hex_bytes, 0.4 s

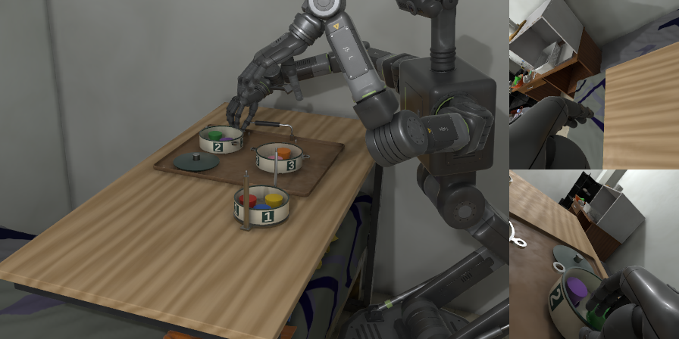R -44 767 2085, -29 91 -28, -66 -40 -63, 21, tips 15 29 124, 21 65 125, 4 65 125, -12 66 122, -27 67 110. L 38 408 1293, 0 100 0, 100 0 8, 96, tips 15 12 123, 21 -106 124, 4 -106 125, -13 -107 122, -28 -104 102. Base. Camera 832, 0 41 91, 100 -1 0

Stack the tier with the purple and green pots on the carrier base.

807781926800800800C6D800800800800800800800800800800800800800800800800800800800800800000800800800800800800800800800800800800800800800800800800
